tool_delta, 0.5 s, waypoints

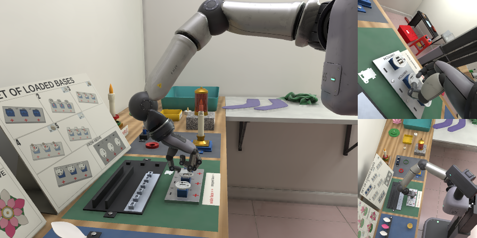R 10 316 676, -1 100 0, 100 1 -2, 7, tips 15 26 91, 15 53 91, 6 37 54, -9 36 48. Base. Camera 353, 0 25 97, 100 1 0

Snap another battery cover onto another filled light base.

R499505503499500500493t500504498i501496498m500500500r500499501 B500500500
